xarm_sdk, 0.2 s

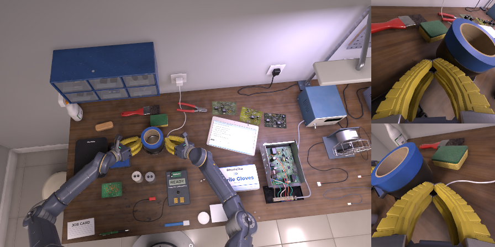R 670 213 34, 19 88 -43, 78 -40 -48, 0. L 610 346 35, 80 -33 -50, -11 -91 41, 0. Camera 322 -41 1312, 35 15 -93, 39 -92 0
right.set_servo_cartesian([669.6, 213.4, 33.7, -132.2, -49.8, 22.6])
right.set_gripper_position(0)
left.set_servo_cartesian([610.4, 346.3, 34.6, 140.5, -49.9, 25.2])
left.set_gripper_position(0)

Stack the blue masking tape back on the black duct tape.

right.set_servo_cartesian([666.8, 219.3, 34.7, -132.3, -49.8, 22.6])
left.set_servo_cartesian([612.1, 340.9, 34.6, 140.5, -49.8, 25.2])
left.set_gripper_position(2)
